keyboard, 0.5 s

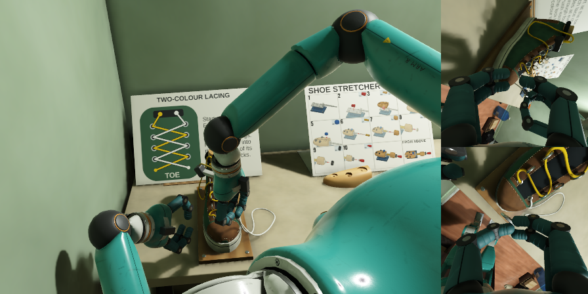R 5 501 667, 6 97 22, 48 -22 85, 0, tips 0 -9 129, 12 5 130, -12 2 129. L -98 513 665, 50 50 71, 23 -86 44, 13, tips 0 16 130, 12 -15 131, -12 -15 131. Base. Camera 613, -2 44 90, 100 5 0

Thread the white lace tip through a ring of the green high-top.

R> a13 f12 w51 i2 e15 l1 L> x1
